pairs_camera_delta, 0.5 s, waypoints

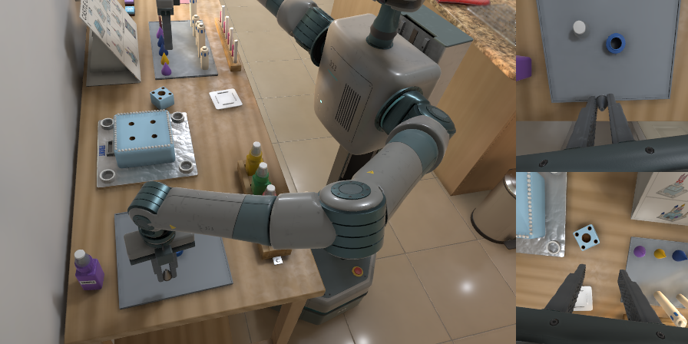R -292 -429 1262, -9 65 75, -20 -75 63, 56. L -208 229 880, -9 65 75, 92 -23 31, 19. Base. Camera 1767, 9 -65 -75

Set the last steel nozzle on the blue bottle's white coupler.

R: position x=+0 y=+0 z=-1 | L: position x=+76 y=-72 z=-22 rotation rx=+2.1 ry=-14.6 rz=-17.3 grip=-18 | base forward=+0 left=-1 turn_left=+0.0
